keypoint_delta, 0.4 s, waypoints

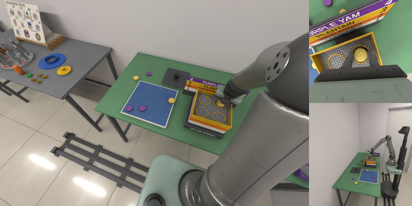R 371 545 378, 17 96 24, 81 0 -58, 43. Base. Camera 687, 0 83 56, 100 0 0

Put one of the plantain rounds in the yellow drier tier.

R500500500487500509512500491 B500500500
